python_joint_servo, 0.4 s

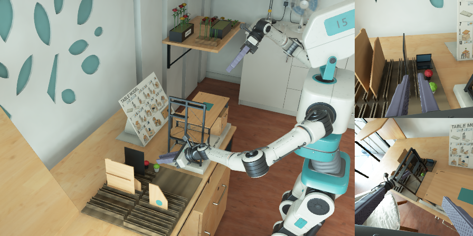R joints 97 47 -61 104 102 -73 -131, 505 -72 503, 38 65 -66, 35 -76 -55, 128. L joints 64 53 -90 84 8 -29 -92, 696 328 145, 87 -4 -49, 1 -100 9, 19. Torso joints 380. Base. Camera 70 1590 1248, 34 -78 -52, -91 -41 2
right.servo_j([1.692, 0.817, -1.069, 1.813, 1.788, -1.267, -2.284])
right.gripper.move(0.128)
left.servo_j([1.118, 0.928, -1.568, 1.474, 0.135, -0.507, -1.603])
left.gripper.move(0.019)
torso.move(0.380)
base.move(0.000, 0.000, 0.000)

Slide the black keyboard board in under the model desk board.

right.servo_j([1.691, 0.817, -1.068, 1.813, 1.789, -1.267, -2.285])
left.servo_j([1.173, 0.840, -1.622, 1.288, 0.192, -0.452, -1.701])
